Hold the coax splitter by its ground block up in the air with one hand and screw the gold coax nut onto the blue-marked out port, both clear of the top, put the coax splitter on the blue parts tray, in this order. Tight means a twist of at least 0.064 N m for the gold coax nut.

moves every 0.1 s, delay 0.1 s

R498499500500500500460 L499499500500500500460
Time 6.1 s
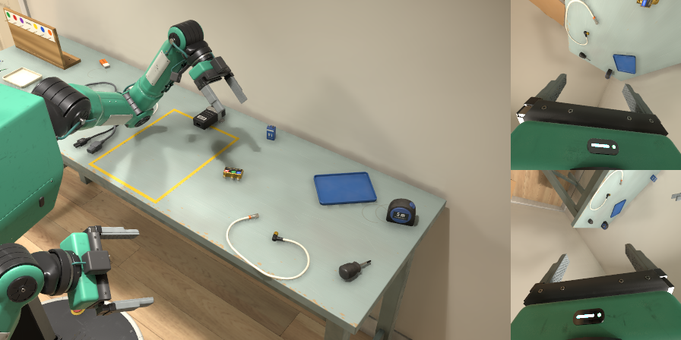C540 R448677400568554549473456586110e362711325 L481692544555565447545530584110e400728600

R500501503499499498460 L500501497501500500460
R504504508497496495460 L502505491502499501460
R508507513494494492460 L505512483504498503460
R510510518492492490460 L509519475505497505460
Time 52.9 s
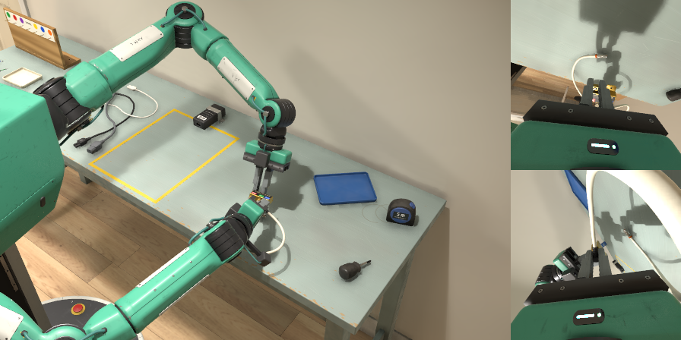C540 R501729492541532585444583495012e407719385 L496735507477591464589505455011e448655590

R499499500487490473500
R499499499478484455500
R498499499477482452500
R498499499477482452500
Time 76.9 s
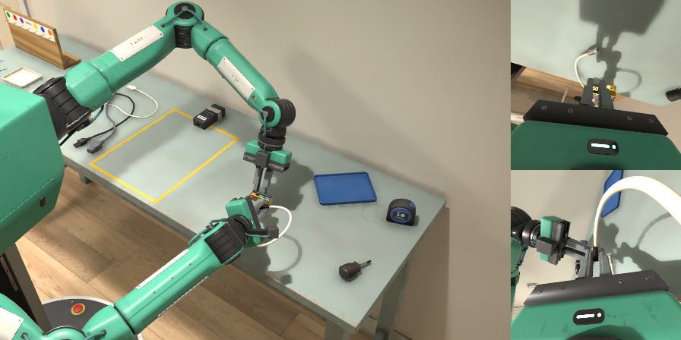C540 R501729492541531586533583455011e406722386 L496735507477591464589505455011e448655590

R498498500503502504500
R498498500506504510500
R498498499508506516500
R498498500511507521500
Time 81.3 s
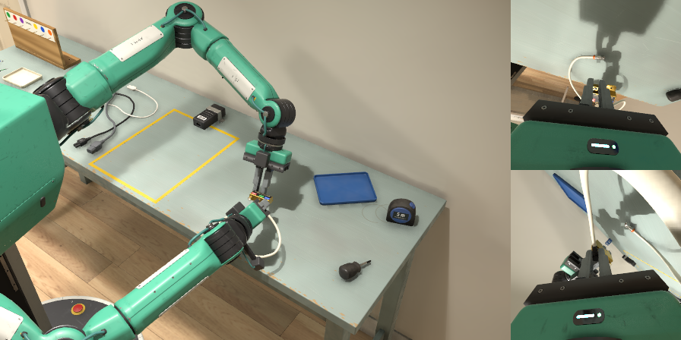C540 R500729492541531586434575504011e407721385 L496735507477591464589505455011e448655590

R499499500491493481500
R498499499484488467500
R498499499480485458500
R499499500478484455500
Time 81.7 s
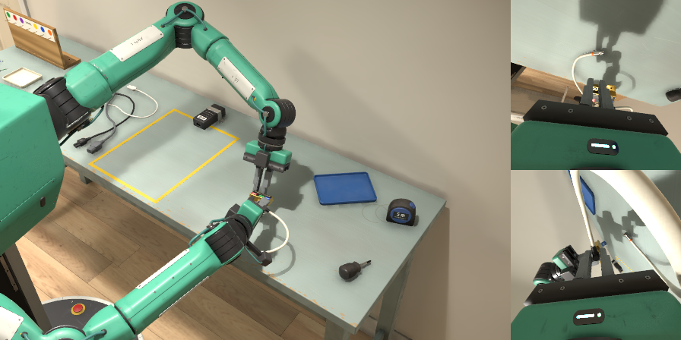C540 R500729492541531586463592485017e406721386 L496735507477591464589505455011e448655590

R499499500478484455500
R498498500481487461500
R498498500486490470483
R498498499492494483500
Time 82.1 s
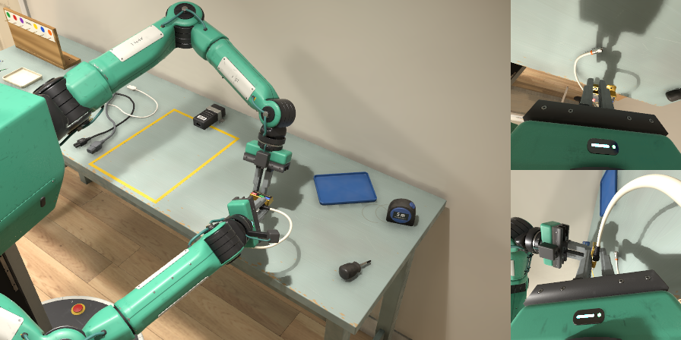C540 R500729492541531586525587457017e406722386 L496735507477591464589505455011e448655590

R499499499498498496500
R499499500503501505500
R498498500505504510500
R498498500508506516500
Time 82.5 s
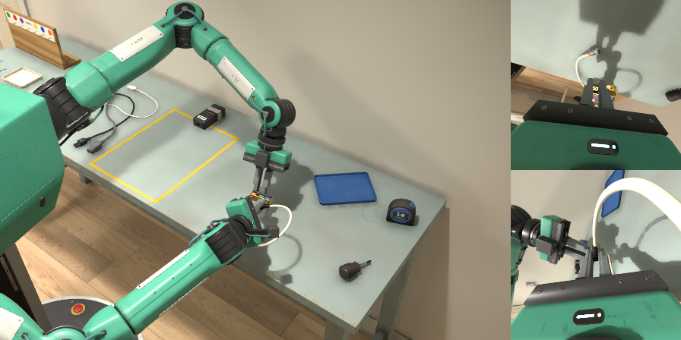C540 R501729492541530586530585456011e406723387 L497735507477591464589505456011e448655590

R498498500511507521500
R498498500512508524500
R498498499512508524500
R498498499512508523500
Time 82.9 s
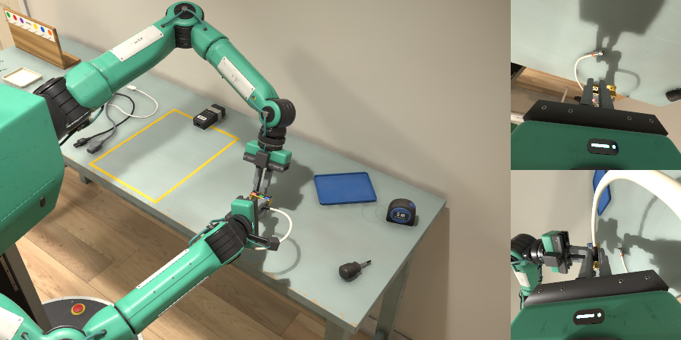C540 R501729492541531586497595468011e406722386 L496735507477591464589505455011e448655590

R498499500512508523500
R498498500512508524500
R498498500512508524500
R498498499512508524500
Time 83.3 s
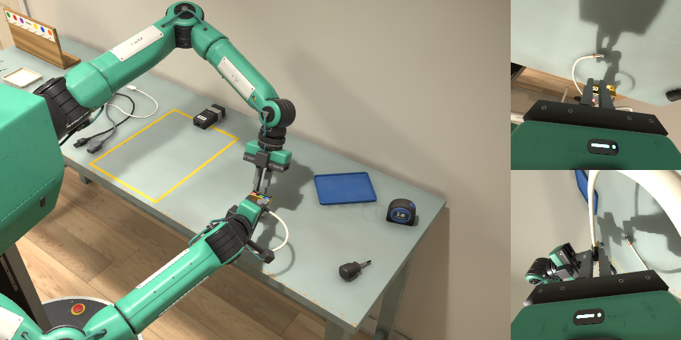C540 R501729492541531586460591486011e406721386 L496735507477591464589505455011e448655590

R498499499511508522500
R498499499508506515500e499504504
R498498500504503508500
R498499500499500499500 L498499500500500500500
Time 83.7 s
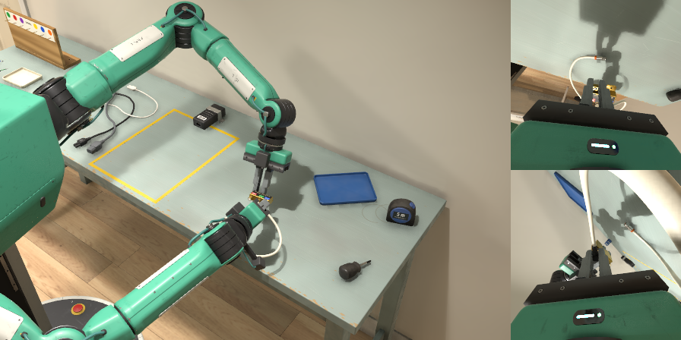C540 R501729492541531586437578502011e406721386 L496735507477591465589505455011e448655590

hold
hold
R499498499 L499498499
hold
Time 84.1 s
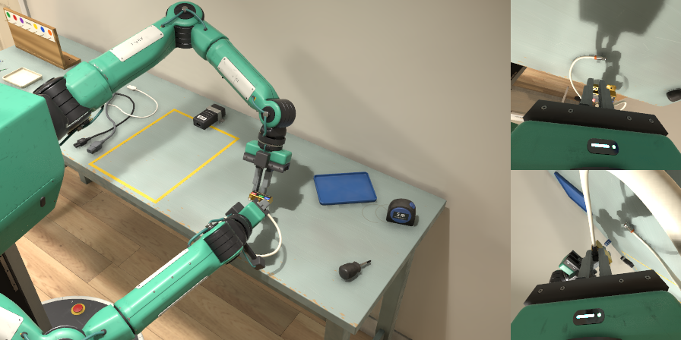C540 R500729492541531586438579501011e406721386 L496735507477590464589505455011e448655590

R499498500501500500500
R498499500503502505500
R498499500506504512500
R499498500507505514500
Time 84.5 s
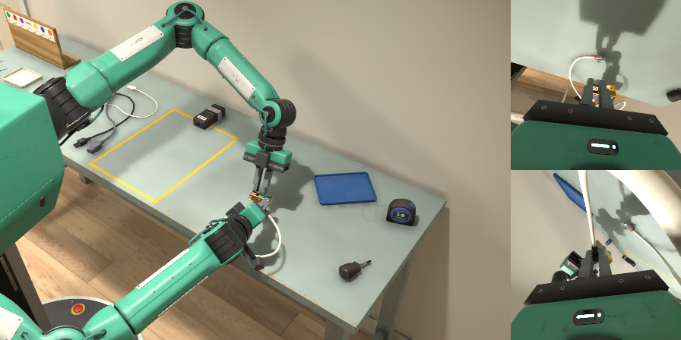C540 R500729492541531586435575504011e406721386 L496735507476591465589506455011e448655590

R499498500506504513500
R498498500504503508500
R498499500
hold
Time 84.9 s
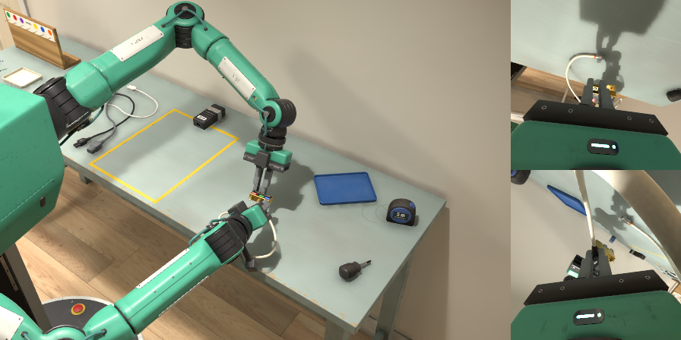C540 R501729492541531586424564513011e407721386 L496735507476590465589506455011e448655590

hold
hold
R498499500500500500510
R498498500500500500508
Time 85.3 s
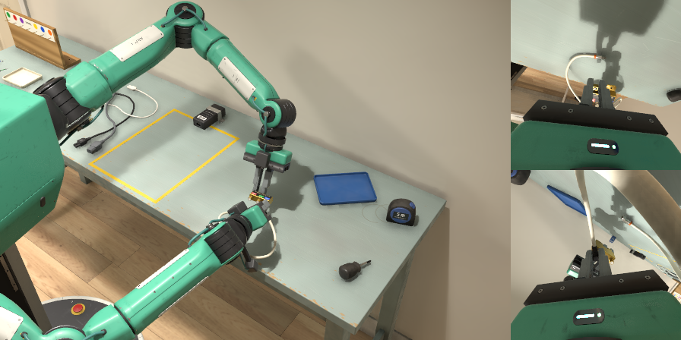C540 R501729492541531586424564513013e406721386 L496735507476591465589506455011e448655590

hold
R499499499
hold
hold
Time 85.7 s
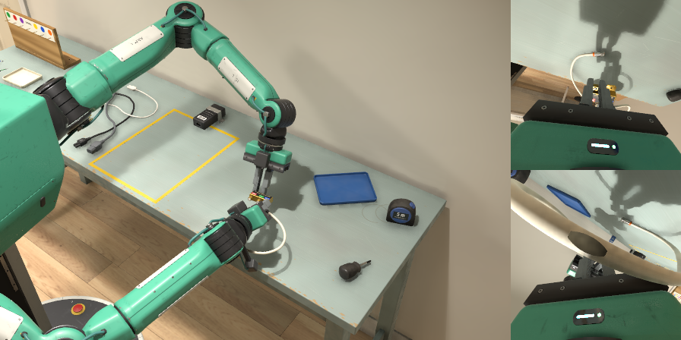C540 R501729492541531586424564513019e407721386 L496735507477591465589505455011e448655590

hold
hold
hold
hold
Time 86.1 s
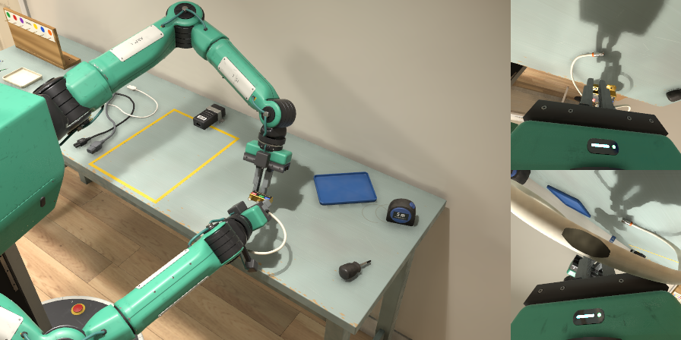C540 R501729492541531586424564513019e406721386 L496735507477591465589505455011e448655590

hold
hold
hold
hold
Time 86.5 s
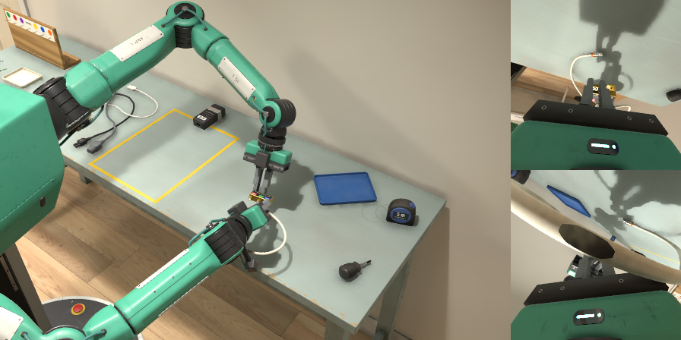C540 R501729492541531586424564513019e406721386 L496735507477591465589505455011e448655590

hold
hold
hold
hold
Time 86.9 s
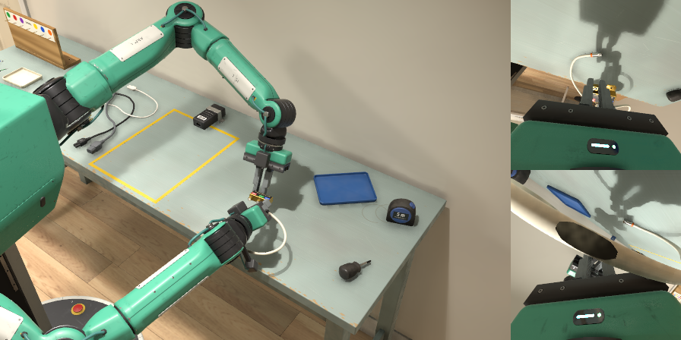C540 R501729492541531586424564513019e406721386 L496735507477591465589505455011e448655590

hold
hold
hold
hold
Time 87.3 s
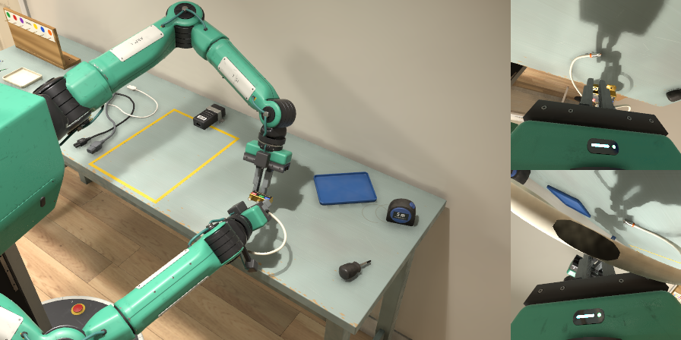C540 R501729492541531586424564513019e407721386 L496735507477591465589505455011e448655590

hold
hold
hold
hold
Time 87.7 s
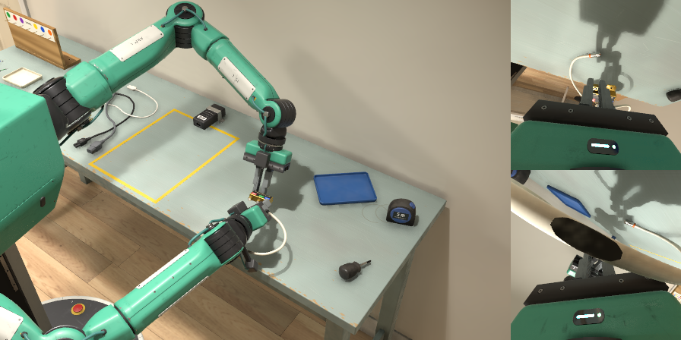C540 R501729492541531586424564513019e407721386 L496735507477591465589505455011e448655590

hold
hold
hold
hold
